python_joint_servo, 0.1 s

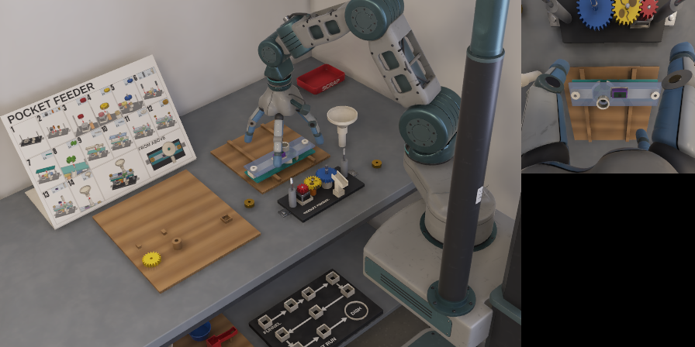R joints 26 -43 25 102 0 52 -26, 584 48 90, 0 0 -100, 72 69 0, 160, tips 0 -93 157, 121 0 141, 0 92 158, -121 0 141. Torso joints 564. Base. Camera -590 934 1148, 65 -44 -62, -61 -79 -8
arm.servo_j([0.446, -0.756, 0.439, 1.788, 0.002, 0.914, -0.459])
arm.gripper.move(0.160)
arm.move_thumb(0.000, -0.093, 0.157)
arm.move_index(0.121, 0.000, 0.141)
arm.move_middle(0.000, 0.092, 0.158)
arm.move_ring(-0.121, 0.000, 0.141)
torso.move(0.564)
base.move(0.000, 0.000, 0.000)

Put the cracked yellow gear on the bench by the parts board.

arm.servo_j([0.446, -0.756, 0.438, 1.787, 0.002, 0.915, -0.459])
arm.move_thumb(0.000, -0.094, 0.157)
arm.move_index(0.123, 0.000, 0.139)
arm.move_middle(0.000, 0.093, 0.157)
arm.move_ring(-0.123, 0.000, 0.139)
